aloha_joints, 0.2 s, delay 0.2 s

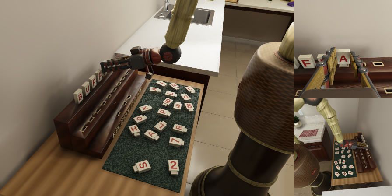R joints -36 44 26 100 18 -59 -3, 681 377 192, 88 31 -36, 33 -94 -1, 33. Torso joints 412. Camera 76 970 645, 45 -67 -60, -81 -59 5
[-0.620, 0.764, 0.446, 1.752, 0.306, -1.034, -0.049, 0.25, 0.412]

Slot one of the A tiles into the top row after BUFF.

[-0.622, 0.777, 0.447, 1.739, 0.317, -1.041, -0.053, 0.18, 0.412]
